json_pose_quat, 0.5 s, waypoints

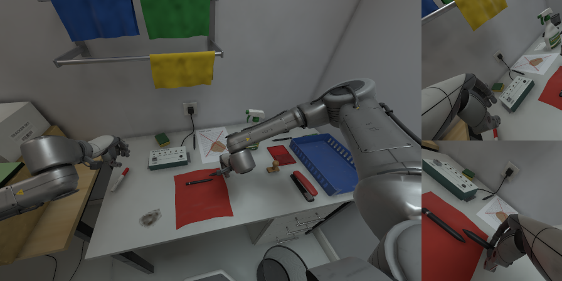R 562 -172 778, 0 0 -100, 100 6 0, 0, tips 18 40 122, 19 64 124, 7 48 69, -11 45 62. L 573 238 963, 17 -6 -98, -93 33 -18, 26, tips 15 -29 134, 25 -72 135, 7 -72 135, -11 -72 131. Base. Head -11 43. Camera 137 -16 1411, 71 -15 -68, -20 -98 0
{"right": {"position": [0.562, -0.172, 0.778], "rotation": [0.002, -0.684, -0.729, 0.000], "gripper": 0.000, "thumb": [0.018, 0.040, 0.122], "index": [0.019, 0.064, 0.124], "middle": [0.007, 0.048, 0.069], "ring": [-0.011, 0.045, 0.062]}, "left": {"position": [0.573, 0.238, 0.963], "rotation": [0.051, -0.574, 0.814, -0.072], "gripper": 0.026, "thumb": [0.015, -0.029, 0.134], "index": [0.025, -0.072, 0.135], "middle": [0.007, -0.072, 0.135], "ring": [-0.011, -0.072, 0.131]}, "base": [0.000, 0.000, 0.000], "head": [-0.200, 0.749]}

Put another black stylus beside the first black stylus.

{"right": {"position": [0.550, -0.089, 0.775], "rotation": [0.000, -0.698, -0.716, 0.000], "thumb": [0.017, 0.044, 0.120], "index": [0.019, 0.060, 0.122], "ring": [-0.011, 0.046, 0.062]}, "left": {"position": [0.573, 0.239, 0.963], "gripper": 0.027}}
